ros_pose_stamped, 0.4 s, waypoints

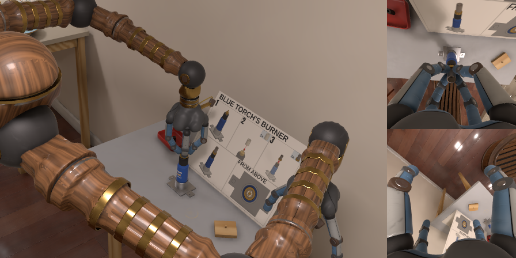R 635 -508 266, 0 0 -100, 0 100 0, 195, tips 0 -110 179, 109 0 179, 0 109 179, -109 0 179. L 681 11 165, 0 0 -100, 78 -62 0, 15, tips 0 17 179, 18 0 178, -1 -18 179, -17 0 179. Base. Camera -116 -928 1107, 54 62 -57, 78 -61 8
right_pose: {position: {x: 0.6349, y: -0.5078, z: 0.2663}, orientation: {x: 0.000, y: -1.000, z: 0.000, w: 0.001}}
right_gripper: {position: 0.1954}
right_thumb: {thumb_x: 0.0000, thumb_y: -0.1096, thumb_z: 0.1789}
right_index: {index_x: 0.1094, index_y: 0.0000, index_z: 0.1790}
right_middle: {middle_x: 0.0000, middle_y: 0.1094, middle_z: 0.1790}
right_ring: {ring_x: -0.1094, ring_y: 0.0000, ring_z: 0.1790}
left_pose: {position: {x: 0.6806, y: 0.0111, z: 0.1651}, orientation: {x: -0.901, y: -0.433, z: 0.000, w: 0.002}}
left_gripper: {position: 0.0153}
left_thumb: {thumb_x: 0.0000, thumb_y: 0.0173, thumb_z: 0.1785}
left_index: {index_x: 0.0175, index_y: 0.0002, index_z: 0.1780}
left_middle: {middle_x: -0.0005, middle_y: -0.0176, middle_z: 0.1789}
left_ring: {ring_x: -0.0174, ring_y: 0.0003, ring_z: 0.1788}
base: {forward: 0.0000, left: 0.0000, turn_left: 0.000}

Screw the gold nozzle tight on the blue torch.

right_pose: {position: {x: 0.6351, y: -0.5079, z: 0.2666}, orientation: {x: 0.000, y: -1.000, z: -0.001, w: 0.001}}
left_pose: {position: {x: 0.6814, y: 0.0111, z: 0.1655}, orientation: {x: -0.963, y: -0.268, z: -0.001, w: 0.001}}
left_gripper: {position: 0.0207}
left_thumb: {thumb_x: 0.0000, thumb_y: 0.0205, thumb_z: 0.1779}
left_index: {index_x: 0.0209, index_y: 0.0009, index_z: 0.1775}
left_middle: {middle_x: 0.0000, middle_y: -0.0203, middle_z: 0.1784}
left_ring: {ring_x: -0.0201, ring_y: 0.0003, ring_z: 0.1782}
base: {forward: 0.0000, left: -0.0001, turn_left: 0.000}
